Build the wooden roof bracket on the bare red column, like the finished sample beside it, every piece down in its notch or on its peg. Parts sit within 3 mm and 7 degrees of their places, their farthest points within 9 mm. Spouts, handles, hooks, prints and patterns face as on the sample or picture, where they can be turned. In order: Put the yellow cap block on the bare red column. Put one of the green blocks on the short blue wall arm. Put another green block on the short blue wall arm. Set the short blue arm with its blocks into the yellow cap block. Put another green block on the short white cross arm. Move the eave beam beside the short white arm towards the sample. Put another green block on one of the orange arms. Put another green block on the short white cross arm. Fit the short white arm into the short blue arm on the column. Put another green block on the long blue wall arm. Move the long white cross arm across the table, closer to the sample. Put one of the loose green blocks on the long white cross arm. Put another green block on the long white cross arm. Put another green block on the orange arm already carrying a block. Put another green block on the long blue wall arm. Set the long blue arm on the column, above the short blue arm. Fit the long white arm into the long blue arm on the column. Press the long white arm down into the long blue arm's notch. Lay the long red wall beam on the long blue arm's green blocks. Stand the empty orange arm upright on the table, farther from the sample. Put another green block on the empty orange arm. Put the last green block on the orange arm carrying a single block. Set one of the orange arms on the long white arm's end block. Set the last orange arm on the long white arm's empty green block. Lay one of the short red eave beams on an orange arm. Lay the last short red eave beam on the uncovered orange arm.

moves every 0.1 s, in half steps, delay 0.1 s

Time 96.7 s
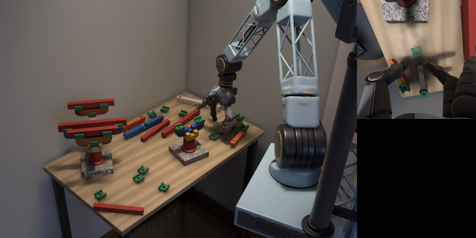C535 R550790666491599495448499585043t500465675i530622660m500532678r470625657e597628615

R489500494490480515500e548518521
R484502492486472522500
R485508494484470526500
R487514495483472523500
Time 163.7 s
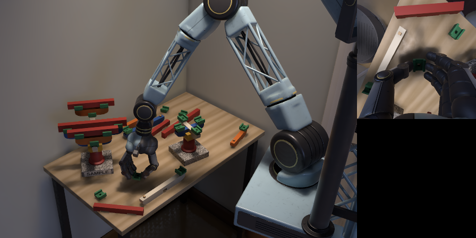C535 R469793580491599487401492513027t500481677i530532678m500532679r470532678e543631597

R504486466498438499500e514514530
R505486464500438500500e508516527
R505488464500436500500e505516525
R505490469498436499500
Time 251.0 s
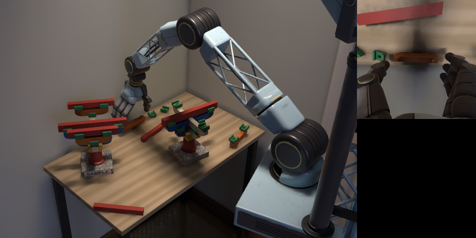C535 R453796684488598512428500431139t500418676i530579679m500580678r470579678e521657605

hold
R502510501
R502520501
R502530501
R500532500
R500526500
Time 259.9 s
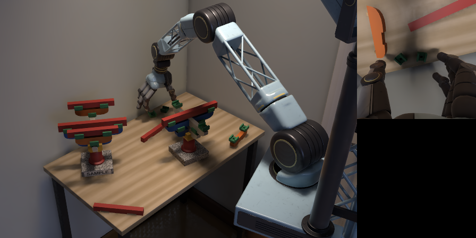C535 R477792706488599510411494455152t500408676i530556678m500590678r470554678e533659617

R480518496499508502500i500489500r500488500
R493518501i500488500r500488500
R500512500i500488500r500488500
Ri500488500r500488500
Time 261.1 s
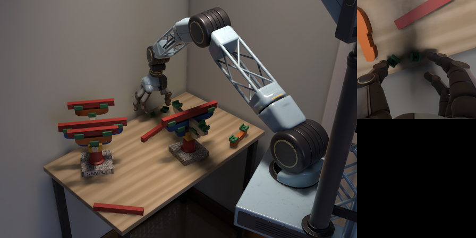C535 R474796706488599510409493458133t500420676i530532678m500576678r470532678e531662618

Rt500511500m500489500
Rt500512500m500489500
Rt500512500m500489500
Rt500512500m500489500
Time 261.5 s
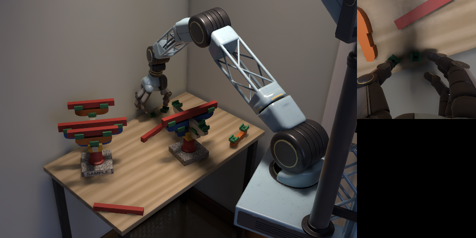C535 R474796706488599510409493458107t500433676i530532678m500563678r470532678e531662618

Rt500512500m500488500
Rt500513500m500488500
Rt500513500m500488500
Rt500512500m500488500
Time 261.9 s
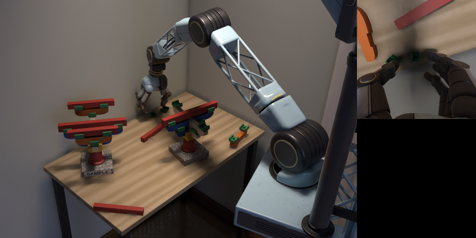C535 R474796706488599510409493458079t500447676i530532678m500549678r470532678e531662618

Rt500512500m500488500
Rt500512500m500488500
Rt500512500m500490500
Rt500506499i500496500m500498500r500496500
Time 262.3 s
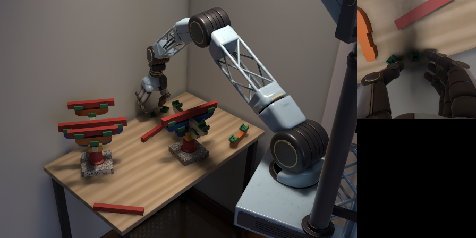C535 R474796706488599510409493458052t500460676i530532678m500536678r470532678e531662618

Rt500501500i500499500m500499500r500499500
Rt500502500i500501500m500498500
R501490498t500503500i500500499m500498500r500500499
R501478498t500511498i500496499m500495499r500496499
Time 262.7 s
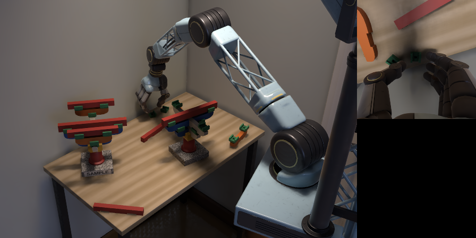C535 R474796706488599510409493458047t500463676i530531678m500533678r470531678e531661617

R513470498t500501500i500501500m500499500r500501500e507478490
R531470496t500500501e516468491
R548478494t500498501r500503501e526464493
R561490492e530466498
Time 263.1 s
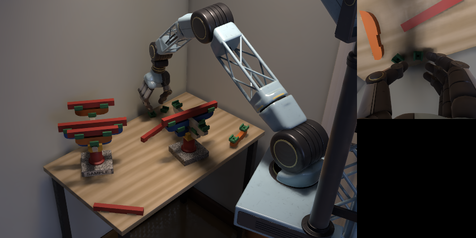C535 R480790705488599510409493458043t500466676i530531678m500532678r470531678e535655616

R552498491e527476501
R537500495e519486503
R520500497e509494500
R510502498e502498501
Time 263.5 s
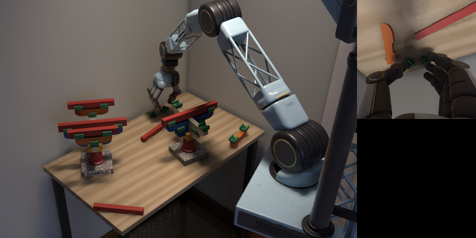C535 R488790704488599510410493458043t500466676i530532678m500532678r470532678e539651615

hold
hold
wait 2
Rt500495502i500508502m500505502r500508502
Rt500482505i500535504m500521505r500529505
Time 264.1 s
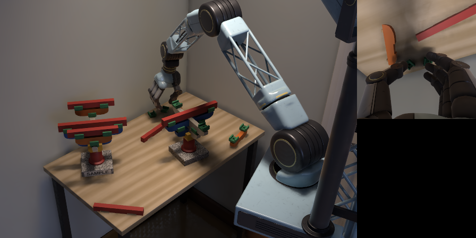C535 R489790704488599510409493458043t500466676i530532678m500532678r470532678e539651615

Rt500462505i500559499m500538504r500566495
Rt500450500i500571486m500543500r500578481
Rt500457496i500555480m500539496r500555481
Rt500474494i500529485m500524495r500526486
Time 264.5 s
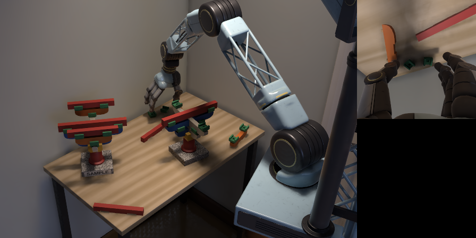C535 R489790704488599510409493458122t500427682i530598675m500572682r470602673e539651615

Rt500487495i500516489r500515489
Ri500511491m500504498
Rm500501499
R505500491500502500500t500502499m500496500r500502498
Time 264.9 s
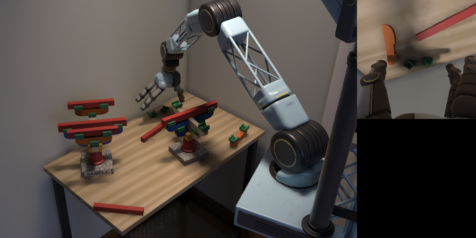C535 R489790704488599510409493458152t500409676i530622660m500590678r470624658e539651615

R511500479498504499500t500503501m500495502
R520498470494518499500t500500499m500499500
R527498471487536495500t500501500m500499500
R531500476481550492500t500506502i500498502m500491502r500501499
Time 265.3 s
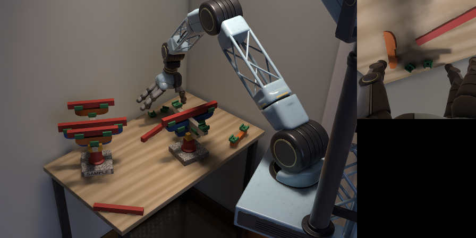C535 R492790699489599508406492467152t500411676i530624657m500586679r470622659e539648613

R532500483479558493500t500500499i500500501m500501500
R532500490477562497500t500501500m500499500r500503497
R535500498475562500500t500505501i500497503m500493501r500501499
R534502504474562502500t500500499i500500499m500501499r500503497e509522525
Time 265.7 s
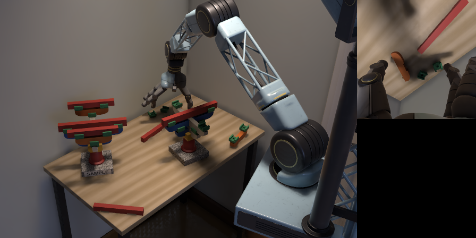C535 R499790696494600496401494511148t500413676i530624658m500584679r470621660e537651614

R532502508475562505500t500499499r500505496e516522529
R530504511476562508500t500497499i500503497e528518533
R532502517478562511500r500504496e536514535
R529504522481562515500r500501499e541510533
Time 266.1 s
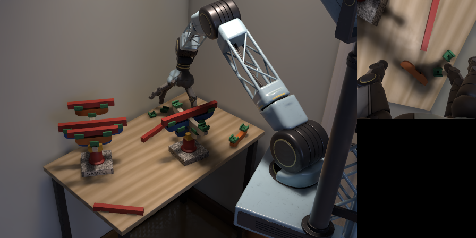C535 R505790698484597483417496556149t500412676i530624657m500585679r470624657e542654621

R527506526482562517500e546510533
R524508531483558518500
R521512534486554518500
R512516533493542514500
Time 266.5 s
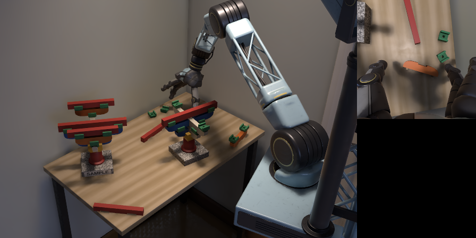C535 R510792704465592482450498587150t500412676i530625656m500585678r470625657e551657627

R505522530495526509500
R500520521
R502516510501502503500
hold
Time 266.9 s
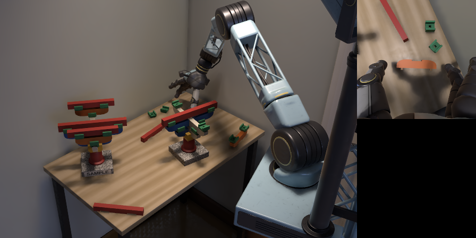C535 R511796709457589485465499594150t500412676i530625656m500585678r470625657e554661631

R500502500
hold
hold
hold
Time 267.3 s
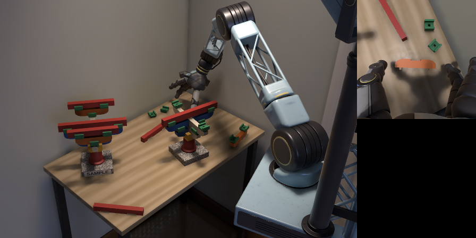C535 R511797709456589486465498594150t500412676i530625656m500585678r470625657e554661631

R500514500
R500528500
R500540500
R500542500
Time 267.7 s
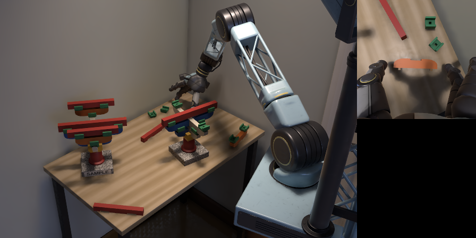C535 R511802709457589485465498594150t500412676i530625656m500585678r470625657e554664633

R500534500501500498500
R502524501
R500510500500500500500
hold
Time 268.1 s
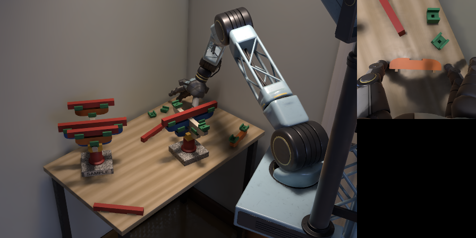C535 R511807709457589485465498594150t500412676i530625656m500585678r470625657e554668635

hold
R501500498
hold
hold
R500502500
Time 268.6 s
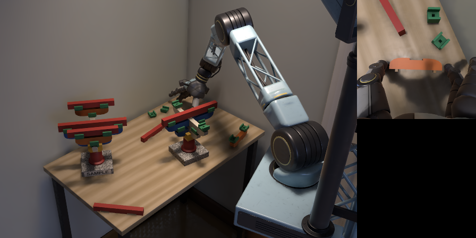C535 R511807709457589485465498594150t500412676i530625656m500585678r470625657e554668635

hold
R500502500
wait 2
Rt500501500m500495501
Rm500486504
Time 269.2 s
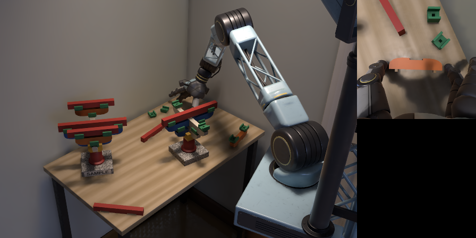C535 R511808709457589485465499594149t500412676i530625656m500584679r470625657e554668635

hold
Rt500500499m500486503
Rt500510503m500499499
Rt500521506m500504497
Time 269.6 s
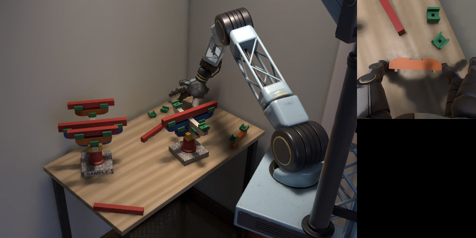C535 R511807710457589486465498594137t500413676i530625656m500574681r470625657e554668635

Rt500521506m500504497
Rt500508502m500487502
Rt500497498m500486502
Rt500496497
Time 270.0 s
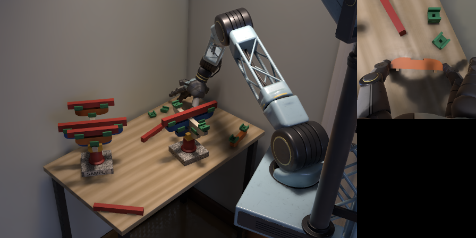C535 R511807709457589484465499594130t500421678i530625656m500574680r470625657e554668635

Rt500515503m500486502
Rt500522505m500486502
R500502500m500486502
R500494500m500484502
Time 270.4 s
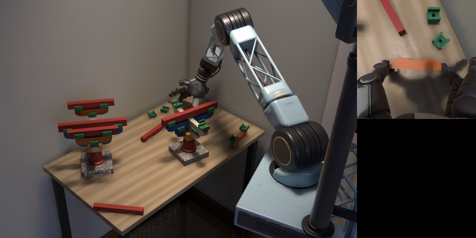C535 R512807709457589485465499594128t500422679i530625656m500574680r470625657e554668635

R500484500503500499500t500517504m500481502
R502476501506500494500t500514503
R504474500507500488500m500478502
R504478497509502480500
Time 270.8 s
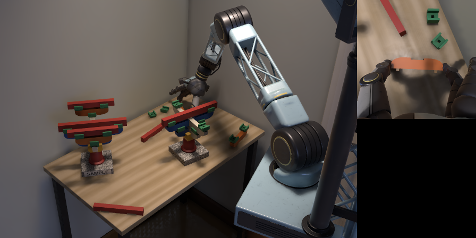C535 R512803709461591487465498594128t500424680i530625656m500576679r470625657e552664632

R504482497510502472500
R504482497512502464500e413488443
R506484497514502456500e397498434
R506488497516502452500
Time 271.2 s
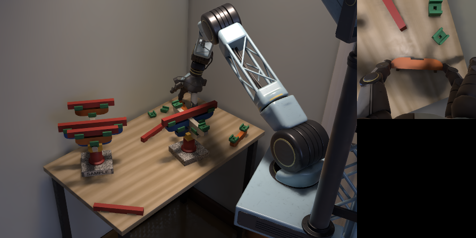C535 R514800709484599496466499594128t500424680i530625656m500575679r470625657e536661621

R506492497517504450500
R505494498517504450500
R505494498515502449500
R506496497516502448500
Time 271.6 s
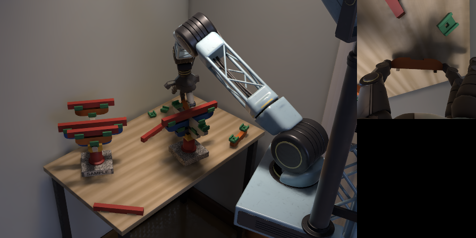C535 R517799709519598507468499595128t500424680i530625656m500575679r470625657e515668607

R506498497516502448500
R504500497515502449500
R505502498515502449500
R505504498516502452500
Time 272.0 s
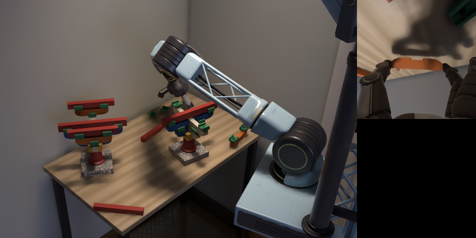C535 R519798709552584516470500595128t500424680i530625656m500575679r470625657e498686596

R504508497513502457500
R504512500509502466500e467594476
R504516500507502474500e479576484
R503516499505500482500e488554493
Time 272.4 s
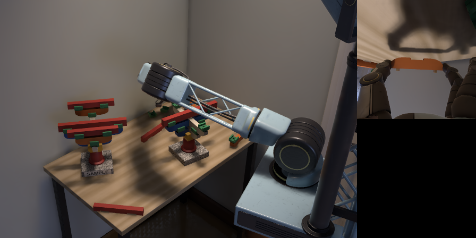C535 R520800708571567521472500596128t500424680i530625656m500575679r470625657e491705591

R501514498503500490500
R503514499
R500508500501500498500
R500504500
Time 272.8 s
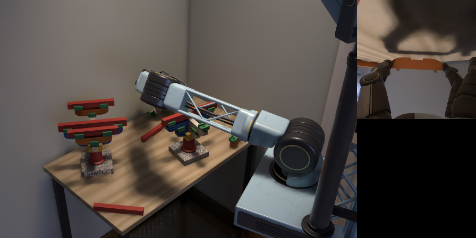C535 R521803708574564522472499596128t500424680i530625656m500575679r470625657e490709590

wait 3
R500500500
hold
hold
R500504500501500498500
R500510500503500495500
